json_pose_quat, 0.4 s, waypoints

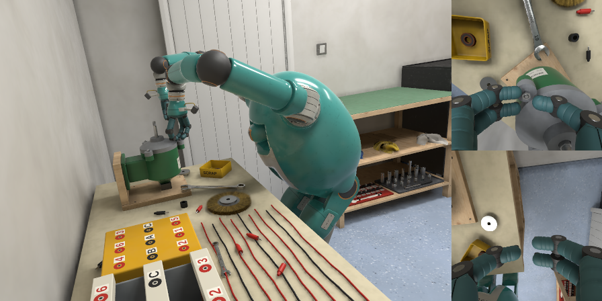R 462 -260 1015, -1 0 -100, -4 -100 0, 13, tips 0 -16 130, 12 14 131, -12 14 131. L 463 5 985, 12 0 -99, 64 76 8, 13, tips 0 16 129, 12 -14 130, -12 -15 131. Base. Camera 578 1176 1282, -23 -93 -29, -96 27 -12
{"right": {"position": [0.462, -0.260, 1.015], "rotation": [0.002, 1.000, -0.021, -0.005], "gripper": 0.013, "thumb": [0.000, -0.016, 0.130], "index": [0.012, 0.014, 0.131], "middle": [-0.012, 0.014, 0.131]}, "left": {"position": [0.463, 0.005, 0.985], "rotation": [0.058, 0.343, 0.937, 0.022], "gripper": 0.013, "thumb": [0.000, 0.016, 0.129], "index": [0.012, -0.014, 0.130], "middle": [-0.012, -0.015, 0.131]}, "base": [0.000, 0.000, 0.000]}

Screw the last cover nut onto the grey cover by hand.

{"right": {"position": [0.462, -0.260, 1.014], "gripper": 0.012, "thumb": [0.000, -0.014, 0.128], "index": [0.012, 0.015, 0.131]}, "left": {"position": [0.464, 0.005, 0.985], "rotation": [0.059, 0.247, 0.967, 0.016], "gripper": 0.001, "thumb": [0.000, 0.010, 0.130], "index": [0.012, -0.010, 0.131], "middle": [-0.012, -0.007, 0.131]}}
